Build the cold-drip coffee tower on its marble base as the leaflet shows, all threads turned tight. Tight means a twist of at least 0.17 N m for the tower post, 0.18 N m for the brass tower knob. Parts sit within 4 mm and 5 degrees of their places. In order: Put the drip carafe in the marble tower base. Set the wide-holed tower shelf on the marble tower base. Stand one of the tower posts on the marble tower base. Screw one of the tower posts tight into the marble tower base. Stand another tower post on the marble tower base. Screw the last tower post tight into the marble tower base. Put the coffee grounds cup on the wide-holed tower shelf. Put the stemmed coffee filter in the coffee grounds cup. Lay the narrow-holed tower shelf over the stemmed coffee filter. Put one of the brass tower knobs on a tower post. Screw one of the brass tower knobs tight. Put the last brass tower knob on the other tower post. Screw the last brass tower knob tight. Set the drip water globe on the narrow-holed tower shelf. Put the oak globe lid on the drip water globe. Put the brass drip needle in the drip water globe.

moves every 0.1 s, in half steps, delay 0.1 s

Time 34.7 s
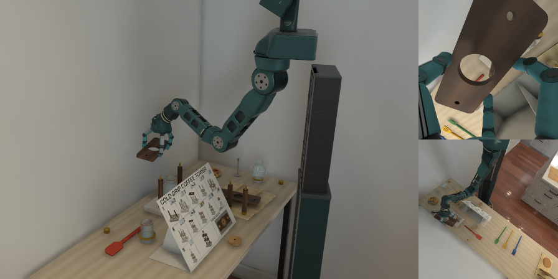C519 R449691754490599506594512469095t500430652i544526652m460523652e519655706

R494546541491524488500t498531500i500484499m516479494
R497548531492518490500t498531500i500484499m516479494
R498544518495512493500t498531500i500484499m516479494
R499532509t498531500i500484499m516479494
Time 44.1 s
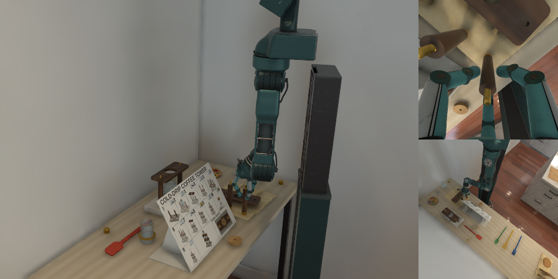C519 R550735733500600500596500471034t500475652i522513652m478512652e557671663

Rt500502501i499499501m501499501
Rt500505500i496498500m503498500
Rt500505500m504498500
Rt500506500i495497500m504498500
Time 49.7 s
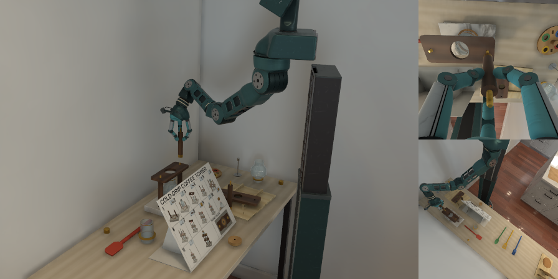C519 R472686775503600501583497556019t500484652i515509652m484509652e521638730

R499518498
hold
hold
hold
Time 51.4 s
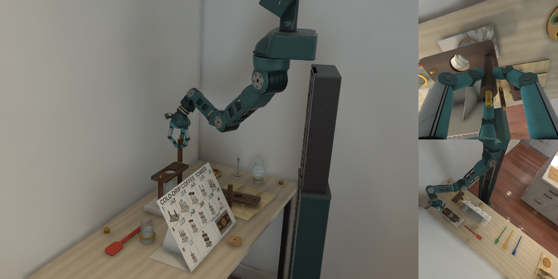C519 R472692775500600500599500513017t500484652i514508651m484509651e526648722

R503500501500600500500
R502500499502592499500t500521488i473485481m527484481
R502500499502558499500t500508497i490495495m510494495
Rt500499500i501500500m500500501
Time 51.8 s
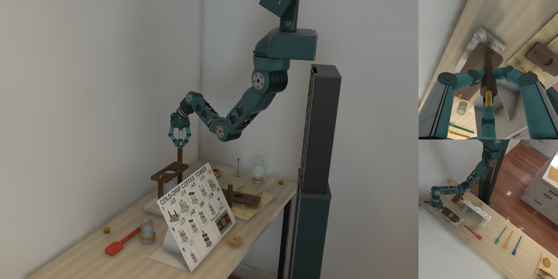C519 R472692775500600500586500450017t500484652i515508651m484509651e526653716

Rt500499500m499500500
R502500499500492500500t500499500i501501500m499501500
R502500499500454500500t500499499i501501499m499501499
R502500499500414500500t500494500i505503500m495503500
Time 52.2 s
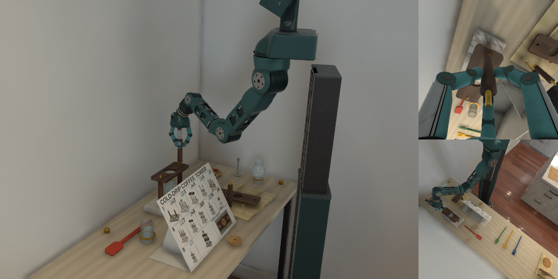C519 R473692775500600500587500451022t500481653i517510652m482510652e526652717

R500500500500390500500t500493499
R501500502500386500500t500497500i502501501m499501501
R499498503500386500500m502499500
R498498501498392501500m502499500
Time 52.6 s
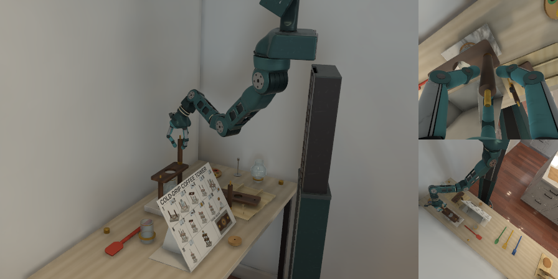C519 R473692775501600500597499524032t500475652i520512652m479512653e524644726

R498498501499430503500t500504500i496498500m504497500
R498498501501482502500t500504500
R500500500500544500500t500504500
R502500499499588498500t500507498i491495496m509495496
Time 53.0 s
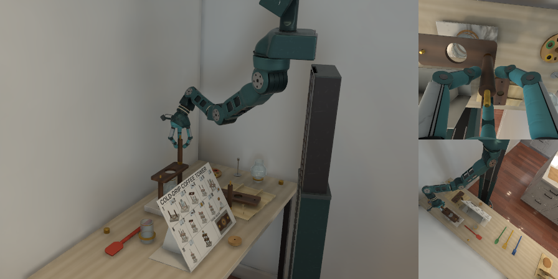C519 R472692776500600500582500557024t500479652i517510652m482510653e523640729

R502500499500610500500t500514493i482489489m519489489
R500500500502614499500t500520489i476486484m525485483
R498500501502616499500t500517491i480489488m521488487
R498498501501608502500t500512494i486492492m515491491
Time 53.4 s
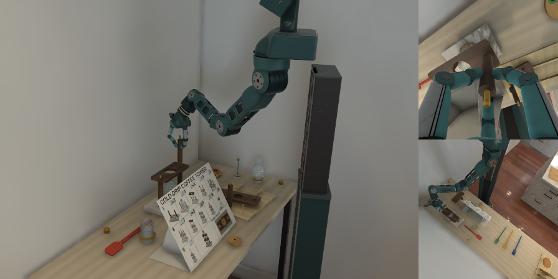C519 R473692775501600500599499484018t500482651i514508651m485509651e526651719

R498498501501568502500t500504499i495497498m505497498
R498498501501518502500t500499500i501500500m499500500
R498498501502458499500t500498500i501501500
R498500501499412498500t500498500i501501500m499501500
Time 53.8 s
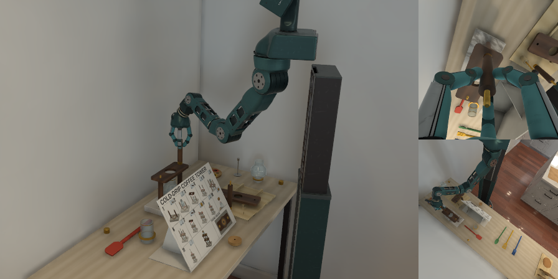C519 R473692775500600500587500450021t500480652i515509652m483510652e526652716

R498500501499388498500t500498500i502501500m499501500
R501500502498384501500t500499500i500500499m500500499
R500500500498384501500t500501500
R500498500498392501500i500500501m502499500
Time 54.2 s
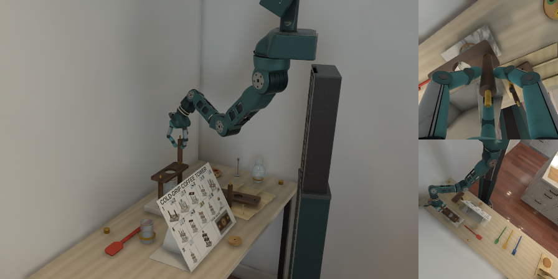C519 R473692776501600500597499524024t500478652i516509651m482510652e524643726

R499498498499432503500t500504499i496498499m505497498
R500500500499482503500t500515493i482490490m519489489
R500502500500542500500t500525486i471483479m530483478
R500500500500588500500t500518490i478487485m523487485
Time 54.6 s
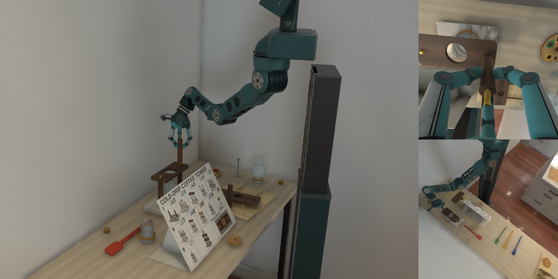C519 R473692776500600500582500557018t500481651i514508650m485509651e523640729

R500498500500612500500t500517491i480488487m522487486
R500498500500614500500t500519489i477487484m525486483
R500498500502614499500t500523487i473485480m528484479
R498498501502608499500t500525485i471483477m531482476
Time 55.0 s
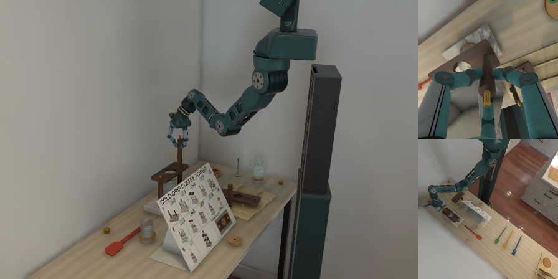C519 R473692775500600499599499484018t500482651i514508650m485509651e526651719

R498498501501570502500
R498498501501528502500
hold
hold
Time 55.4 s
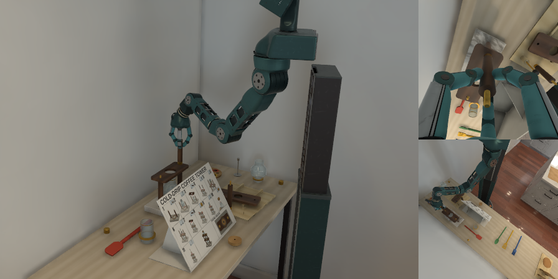C519 R473692775500600500584500445017t500482651i514508650m485508650e526653715

R500500500500500500500
hold
hold
hold
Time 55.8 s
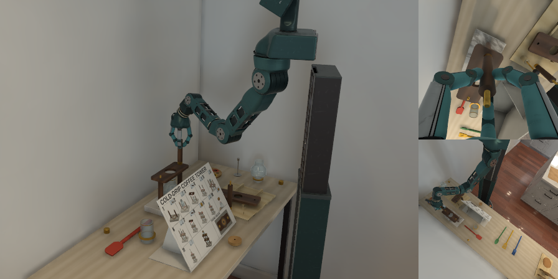C519 R473692775500600500584500445017t500482651i514508650m485508650e526653715

R499498503500498500500t500521488i474485481m527484481
R499498503500490500500t500509496i488493494m512493494
R498498501500452500500t500499500i500500501m500500501
R498498501499412498500t500499500i501500500m499500500
R499500503500388500500t500499499i501501499m499501499
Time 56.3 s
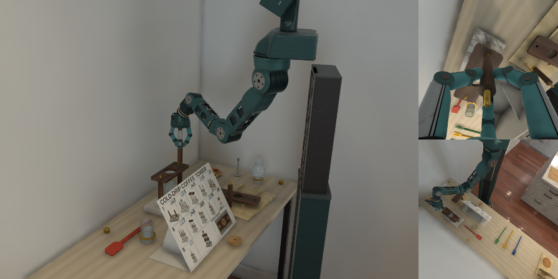C519 R473692775500600500593500464021t500480651i515509651m484509652e526651719

R499500503498384501500t500502500i498499499m501499499
R500500500498384501500t500501500i499499499
R500498500500392500500t500496502i501501502m498501502
R500500500501432502500t500507497i490494495m511494495
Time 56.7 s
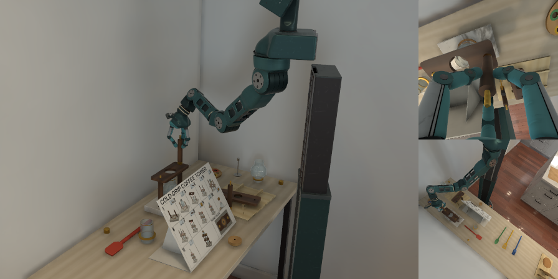C519 R473692776501600500590499544022t500480651i516509651m483510651e523640729

R500500500498482501500t500519490i477487485m524486484
R502500499500542500500t500528483i467481473m534480472
R500498500500588500500t500521489i474485482m527484481
R501498497500612500500t500518491i479488486m523487485
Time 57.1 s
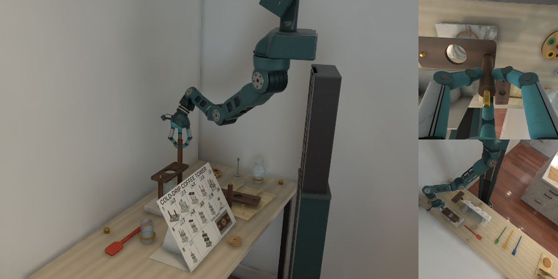C519 R473692776500600500590499543017t500482650i513507650m485509650e524643726

R499498498500616500500t500520489i476486483m526485482
R499498498502614499500t500523487i472484479m529483478
R497498499503606501500t500519490i477487484m524486484
R497498499501568502500t500507497i492495496m509495496
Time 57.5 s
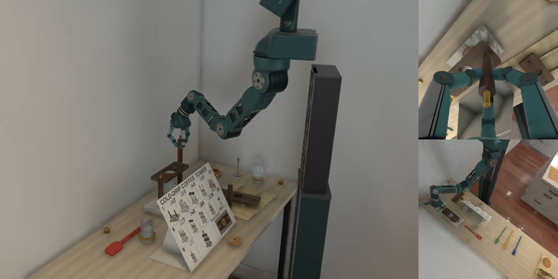C519 R473692775501600500594499465017t500482650i513508650m485509651e526652717

R498498501501520502500t500499500i501500500m499500500
R498498501499458498500t500498500
R498500501499412498500t500498500i501501500m499501500
R498500501500388500500t500498500i501501500m499501500
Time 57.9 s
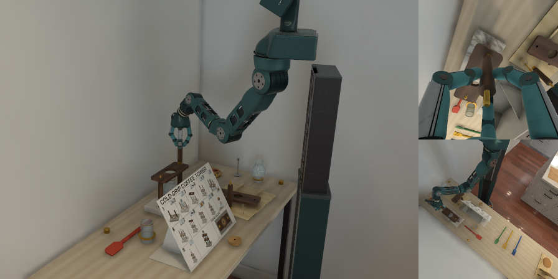C519 R473692775501600500593499464022t500479651i515509651m483510651e526651719

R500500500500384500500t500501499i498499499m501499499
R500500500500384500500t500503500
R500500500498394501500t500499502i500500501m500500501
R500498500498432501500t500500501i497498499m503498499
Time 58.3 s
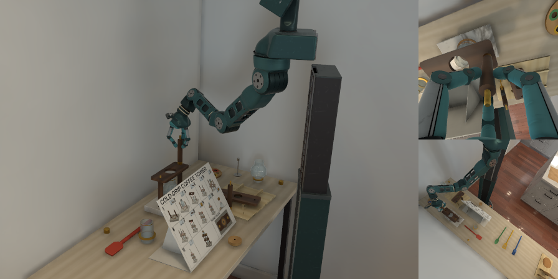C519 R473692775501600501590499543022t500480651i516509651m483510651e523640729

R500498500498482501500t500512494i483490490m517490491
R500500500500542500500t500523487i471483479m529483479
R500500500500588500500t500519490i475486483m525486483
R499498498502610499500t500515492i479488486m522487486
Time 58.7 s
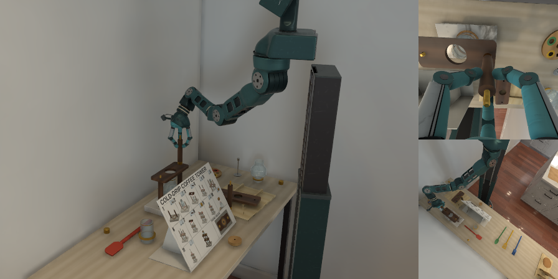C519 R473692776501600500590499543018t500481650i513508650m485509650e524643727

R499498498503614501500t500517491i478487485m524486484
R499498498503614501500t500520489i474485481m527485481
R498498501501608502500t500516492i479488486m522487486
R498498501501570502500t500506497i492496496m508495496
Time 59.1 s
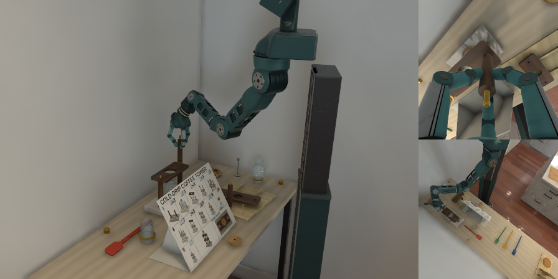C519 R473692775501600500594499465018t500481650i513508650m485509650e526652717

R498498501500520500500t500499500i501500500m499500500
R498498501499458498500t500498500
R498500501499412498500t500498500i501501500m499501500
R499500503500388500500t500498500m499501500
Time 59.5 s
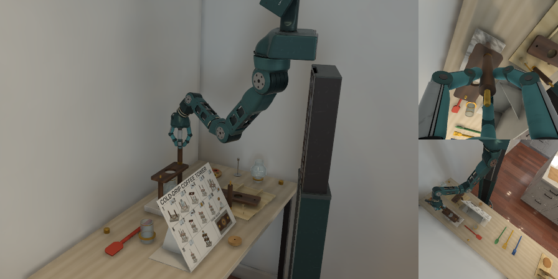C519 R473692775501600500593499464022t500479651i516509651m483510651e526651719

R500500500501384502500t500501500i498499499m502499499
R500500500499386503500t500503500i497498499
R500500500498392501500t500499502i500500502m498501502
R498498501498432501500t500497501i502501501m498501501
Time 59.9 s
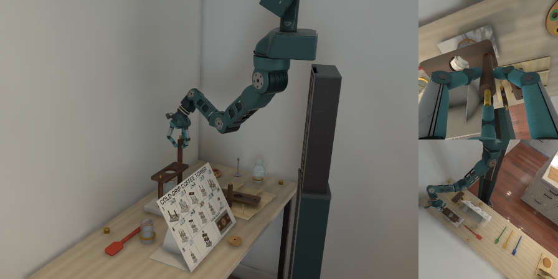C519 R473692775500600500590500543022t500480651i515509651m483510651e523640729

R500498500500480500500t500508496i488493493m512493494
R502500499500542500500t500522489i473485482m527484483
R502500499500588500500t500528484i467481473m534480473
R501498497500612500500t500521489i474485481m527484481
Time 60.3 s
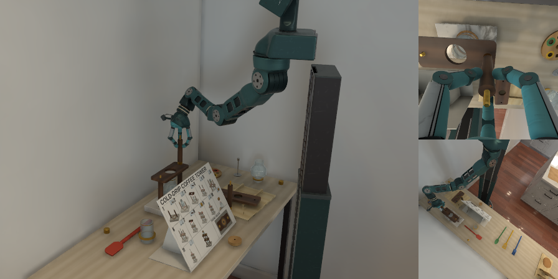C519 R473692776500600500590500543018t500482650i513508650m485509651e524643727

R499498498502614499500t500520490i474485482
R499498498502616499500t500522487i471484478m529483478
R499498498503608501500t500525486i469482475m532481475
R497498499503570501500t500525485
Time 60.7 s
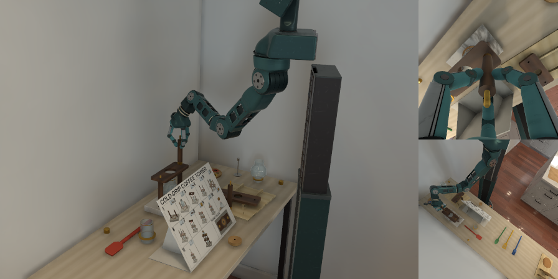C519 R473692775501600499594499465017t500482650i513508650m485509651e526652717

R498498501501528502500
hold
R498498501500500500500
hold
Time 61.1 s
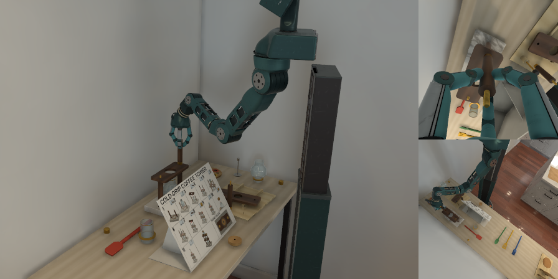C519 R473692775499600500584500446017t500482650i513508650m485509651e526653715

Rt500519490i475486483m526485483
Rt500507497i491495495m510495495
R498498501500490500500t500499500i501500500m499500500
R498498501500452500500t500499500
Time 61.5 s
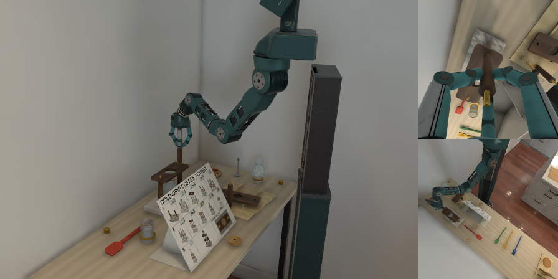C519 R473692775500600500585500447020t500481651i514508651m484509651e526653716

R498500501499412498500t500498500i501500500m499501500
R500500500499390498500i501501499m499501499
R500500500500386500500t500501499i498499499m501499499
R501500502499386503500
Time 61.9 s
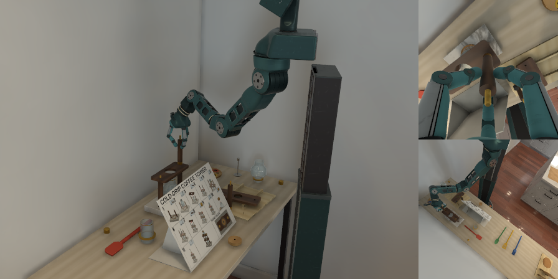C519 R473692775501600500599499514023t500480651i516509651m482510651e525647723

R500500500499392503500t500496502i501500502m499501502
R500498500498430501500i504502502m498501502
R500498500500482500500t500507497i490494494m510494495
R500500500500542500500t500522490i474485483m526485484
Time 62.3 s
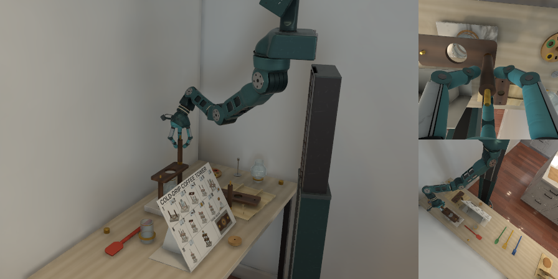C519 R473692776500600500580500560023t500478651i516509651m483510651e522638730

R502502499502588499500t500529484i467481474m533481474
R499500498500612500500t500520489i474485482m526485482
R499500498500616500500i476486483
R499498498500614500500t500522487i472484479m528484479
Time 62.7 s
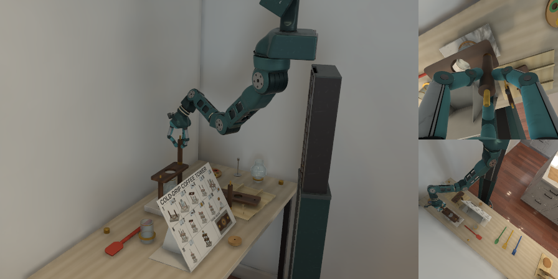C519 R473692776500600499600499494017t500482650i513508650m485509650e526649721

R497498499502608499500t500518490i477487484m523487484
R498498501503568501500t500506497i492495496m509495496
R498498501501518502500t500499500i501500500m499500500
R498498501500458500500t500499500
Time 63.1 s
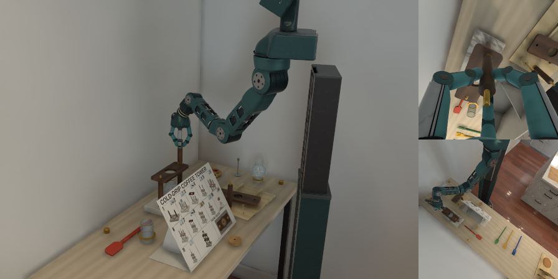C519 R473692775500600500585500448020t500480651i514508650m484509651e526653716

R498500501499412498500t500498500i501501500m499501500
R498502501500390500500
R500500500500384500500t500502499i498499499m502499499
R500500500500384500500t500503500i497498499
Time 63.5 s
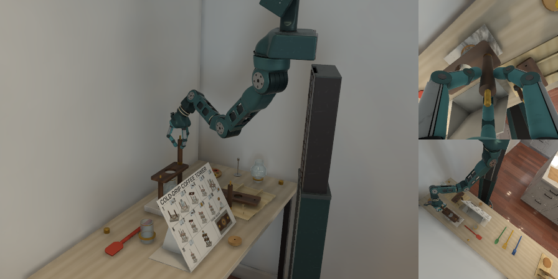C519 R473692775501600500599499514023t500479650i516509651m483510651e525647723

R498498501498392501500t500498502i503502501m500500501
R500498500498432501500t500501500i497498499m504498499
R500498500498482501500t500512494i482490490m518490490
R500502500500542500500t500523486i470483478m530483478
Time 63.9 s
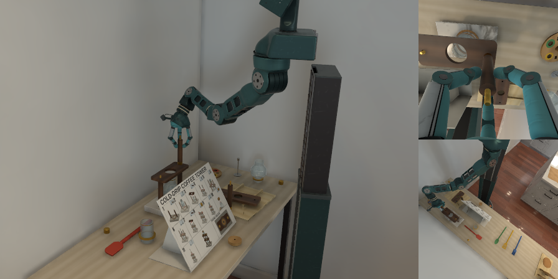C519 R473692775500600500580500560020t500481651i515508650m485509651e522638730

R500500500502588499500t500518490i476486483m525486483
R500498500502612499500t500515493i479488487m522487486
R500498500501616502500t500518491i476486484m525486483
R500498500501614502500t500521488i473485480m528484479
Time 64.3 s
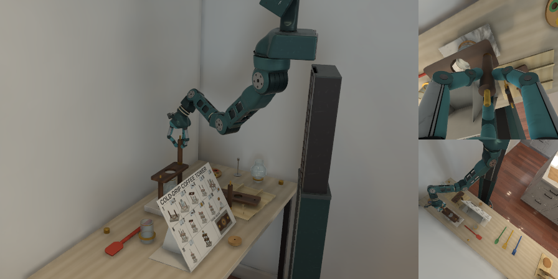C519 R473692775501600500600499494018t500481650i514508650m485509650e526649721

R498498501501608502500t500517491i478487484m523487484
R498498501500570500500t500506498i492495496m508495496
R498498501502520499500t500499500i501500500m499500500
R498498501500458500500t500498500i501501500
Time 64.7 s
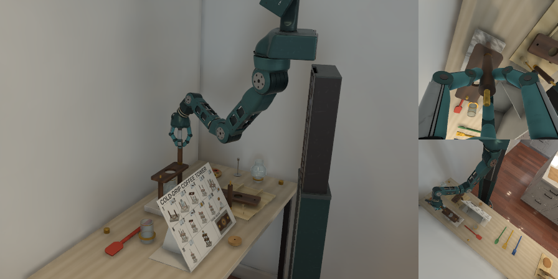C519 R473692775500600500585500447020t500481651i515508651m484509651e526653716

R498500501500412500500t500498500i501501500m499501500
R501500502500388500500
R500500500500384500500t500498502i503502501m497502501
R500500500498384501500t500499501i498499500m502499500
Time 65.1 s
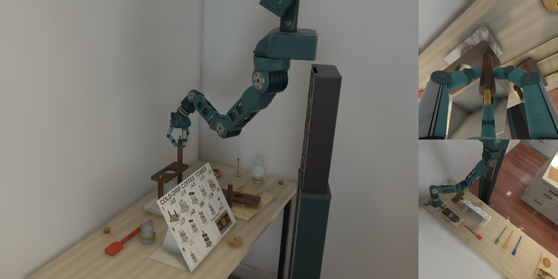C519 R473692776501600501599499514024t500478651i516509651m482510651e525647723

R498500501498392501500t500506498i490494496m510494496
R498500501498432501500t500517492i478487487m523487487
R499498498500482500500t500498501i502501501m499501501
R499498498500542500500t500508497i489493494m512493494
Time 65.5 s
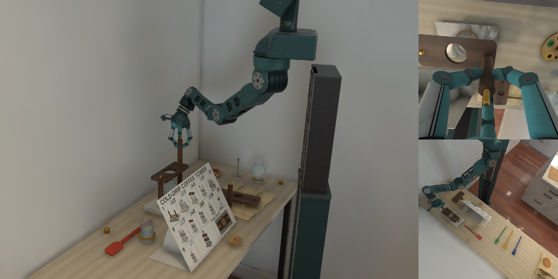C519 R473692776500600500580500560019t500480651i514508651m485509651e522638730

R499500498502588499500t500519490i476486483m524486483
R499500498500610500500t500527484i468482474m533481474
R499500498500616500500
R497498499501616502500t500525485m531482475
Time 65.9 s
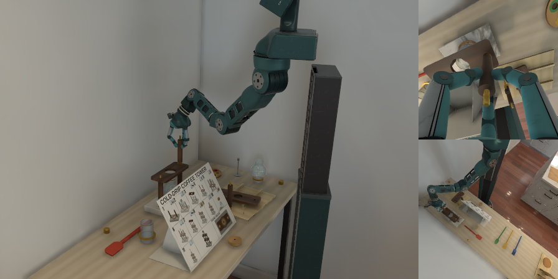C519 R473692775501600499600499494017t500481650i513507650m486508650e526649721

R497498499503608501500i470483475
R496498501503570501500
hold
hold
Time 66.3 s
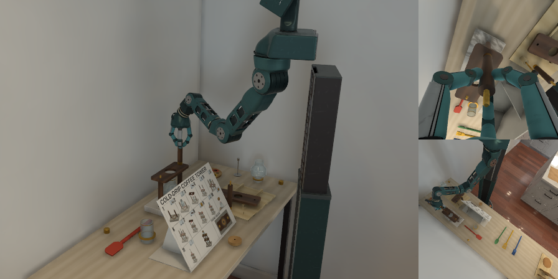C519 R473692775500600499584500446017t500481650i513507650m486508650e526653716

R496498501502500499500
hold
hold
R498500501500500500500
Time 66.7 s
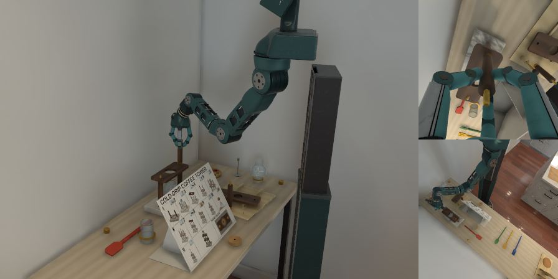C519 R473692775500600500584500445017t500481650i513507650m486508650e526653715

hold
hold
hold
R500500500500500500500
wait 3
R498500501t500523487i471484478m530483477
R498498501500498500500t500512495i485491491m516491491
R496498501502490499500t500499500i499500500m501500500
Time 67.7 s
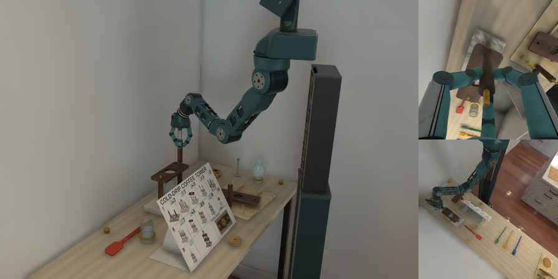C519 R473692775500600499584500445018t500481650i513508650m485508650e526653715

R496498501502452499500i501500500m499500500
R496498501500412500500t500499500i501500500m499501500
R499500503500390500500t500498499i501500499m499501499
R499500503500386500500t500501500i497499499m502499500
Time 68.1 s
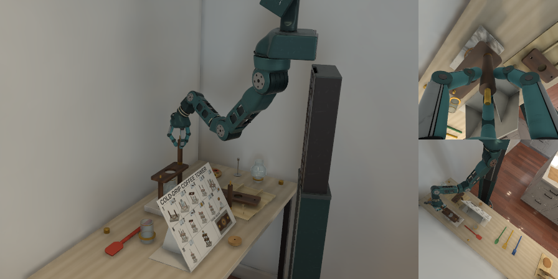C519 R473692775501600500600499494023t500479651i516509651m483510651e526649721

R501500502500384500500i497498499m502499500
R498498501498392501500t500500502i503502501m497502501
R499498498498432501500t500498501i502501501m500500501
R499500498500482500500t500506498i490495496m511494495
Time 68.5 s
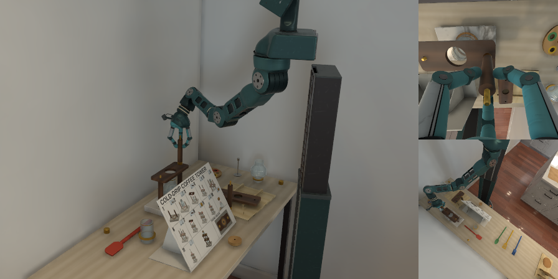C519 R472692775500600500581500559025t500479652i517510651m482510652e522638730

R502502499500542500500t500518491i476486486m525486485
R500500500500588500500t500527484i467481474m534481473
R500500500500610500500t500520489i474485481m528484480
R500498500500616500500t500517491i477487484m525486483
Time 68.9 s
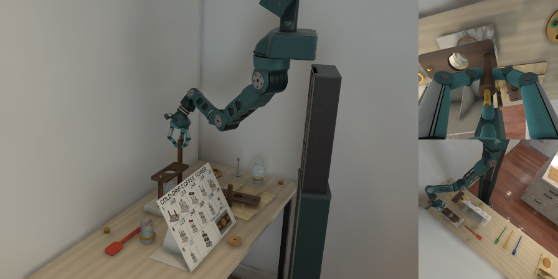C519 R473692776501600499599499515017t500482650i514508650m485509651e525646724

R500498500502616499500t500519489i474485481m528484480
R500498500503606501500t500516491i478487485m523487484
R498498501503568501500t500506498i492495496m509495496
R498498501501520502500t500499500i501500500m499500500
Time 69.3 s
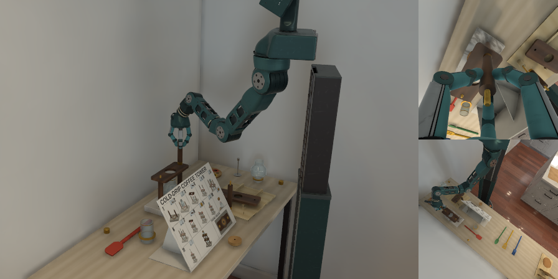C519 R473692775500600500585500448018t500482650i514508651m485509651e526653716

R498498501500458500500t500499500
R500500500499412498500t500498500i501501500m499501500
R500500500499388498500t500498500i501501500m499501500
R500500500498384501500t500501499i499499499m501499499
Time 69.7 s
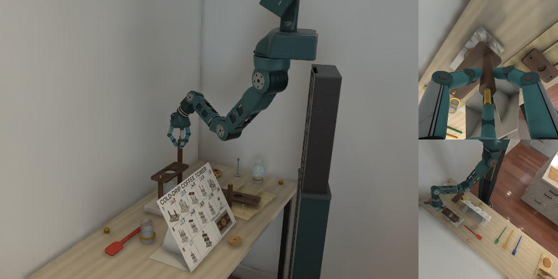C519 R473692775501600500600499494024t500479651i516509651m482510652e526649721

R500500500498384501500
R500500500499392503500t500499502i500500502m501500501
R498498501499432503500t500501500i496498499m505497498
R500498500498482501500t500513494i482489489m519489489
